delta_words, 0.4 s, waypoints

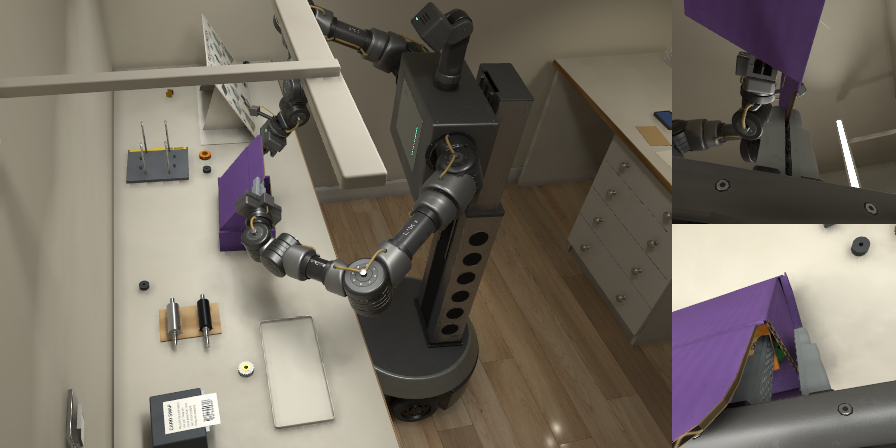R -162 1192 1509, -58 81 -9, -8 6 100, 20. L -124 1115 1313, -10 -7 99, -80 -59 -12, 2. Base. Camera 1341, 5 69 72, 100 -7 0

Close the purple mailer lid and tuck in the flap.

R up 40 away 40 cw 1 open 18 L right 1 down 1 tipleft 2 close 2 B500500500
